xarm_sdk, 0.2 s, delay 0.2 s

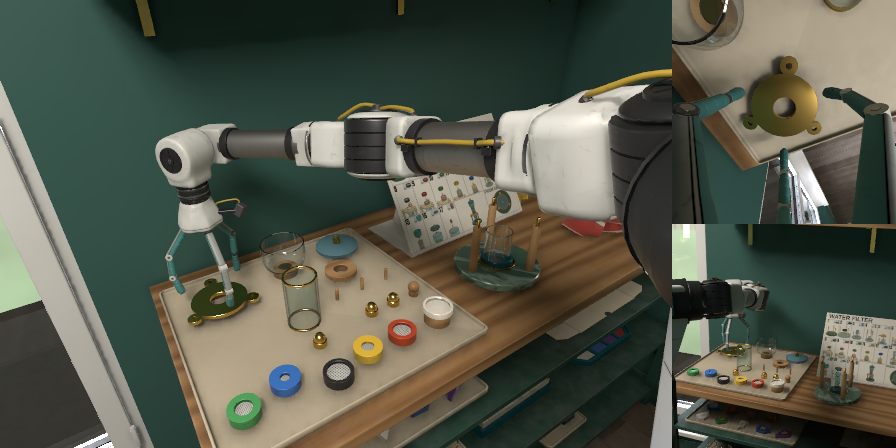R 682 -450 60, 0 0 -100, 12 99 0, 131, tips 0 -72 200, 62 36 200, -62 36 200. Base. Camera 197 157 575, 28 -84 -47, -96 -29 -6
arm.set_servo_cartesian([681.6, -450.2, 60.0, -179.9, -0.2, 173.1])
arm.set_gripper_position(638)
arm.move_thumb(0.0, -72.3, 199.6)
arm.move_index(62.1, 35.8, 199.7)
arm.move_middle(-62.3, 36.0, 200.0)
base.move(0.0, 0.0, 0.0)

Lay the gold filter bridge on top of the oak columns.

arm.set_servo_cartesian([680.3, -450.6, 60.1, -179.9, -0.1, 173.1])
arm.set_gripper_position(640)
arm.move_thumb(0.0, -71.9, 199.6)
arm.move_index(62.5, 35.8, 199.7)
arm.move_middle(-61.7, 35.3, 199.9)
base.move(0.0, 0.1, 0.0)
